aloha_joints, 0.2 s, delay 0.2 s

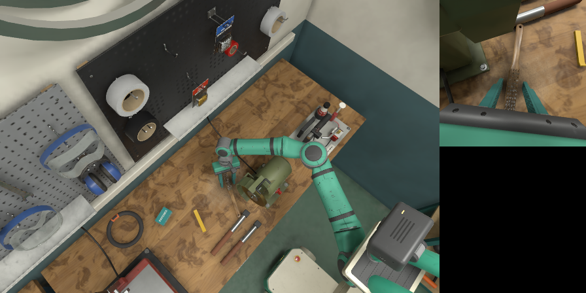R joints 35 97 -113 75 122 -80 60, 671 14 16, -31 16 -94, 48 88 0, 54. Camera 435 400 1474, 26 -32 -91, -72 -69 4
[0.608, 1.685, -1.965, 1.306, 2.121, -1.394, 1.053, 0.42]

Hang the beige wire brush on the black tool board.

[0.614, 1.685, -1.963, 1.318, 2.115, -1.382, 1.056, 0.11]
